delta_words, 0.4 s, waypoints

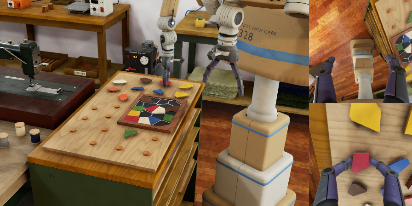R 73 820 1854, 0 100 0, -24 0 -97, 42, tips 0 -28 146, 0 30 147. L 239 549 1219, 0 100 0, -71 0 71, 126, tips 0 75 146, 0 -74 147. Base. Camera 853, 1 45 89, 100 -1 0

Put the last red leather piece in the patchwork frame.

R left 4 up 27 near 41 ccw 16 close 3t500501500i500497500 L right 0 tipaway 0
